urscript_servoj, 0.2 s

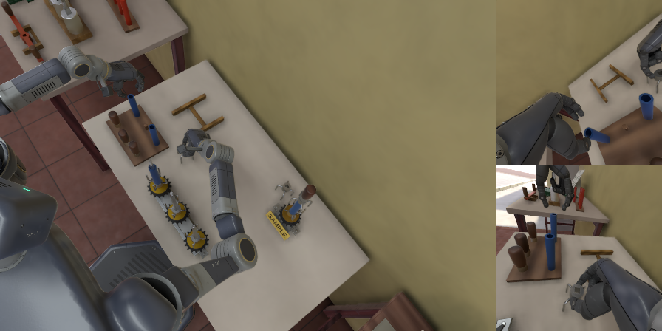R joints 8 47 -70 55 76 -45 -10, 505 107 806, -30 29 -91, 69 72 0, 10, tips 15 30 124, 15 67 125, 6 43 67, -10 40 60, -21 40 54. L joints 76 63 -89 89 65 -53 -4, 521 351 905, 0 0 -100, -97 26 0, 40, tips 15 -19 124, 24 -74 125, 6 -74 125, -10 -40 66, -22 -39 60. Torso joints 620. Base. Camera 148 -294 1946, 36 16 -92, 60 -79 10
servoj([0.1472, 0.8189, -1.2216, 0.9634, 1.3208, -0.7816, -0.1764]) # right
rq_move(228) # right
set_thumb([0.015, 0.030, 0.124]) # right
set_index([0.015, 0.067, 0.125]) # right
set_middle([0.006, 0.043, 0.067]) # right
set_ring([-0.010, 0.040, 0.060]) # right
set_little([-0.021, 0.040, 0.054]) # right
servoj([1.3347, 1.0960, -1.5511, 1.5489, 1.1415, -0.9324, -0.0708]) # left
rq_move(148) # left
set_thumb([0.015, -0.019, 0.124]) # left
set_index([0.024, -0.074, 0.125]) # left
set_middle([0.006, -0.074, 0.125]) # left
set_ring([-0.010, -0.040, 0.066]) # left
set_little([-0.022, -0.039, 0.060]) # left
set_torso([0.620])
set_base([0.000, 0.000, 0.0000])

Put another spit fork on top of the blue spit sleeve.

servoj([0.1746, 0.8376, -1.2272, 1.0345, 1.2858, -0.8193, -0.1071]) # right
rq_move(255) # right
set_thumb([0.016, 0.045, 0.119]) # right
set_index([0.017, 0.051, 0.120]) # right
set_middle([0.006, 0.043, 0.065]) # right
set_ring([-0.010, 0.041, 0.058]) # right
set_little([-0.021, 0.040, 0.053]) # right
servoj([1.3354, 1.0959, -1.5514, 1.5499, 1.1411, -0.9324, -0.0704]) # left
rq_move(147) # left
set_little([-0.021, -0.039, 0.060]) # left
set_base([0.000, 0.000, -0.0001])
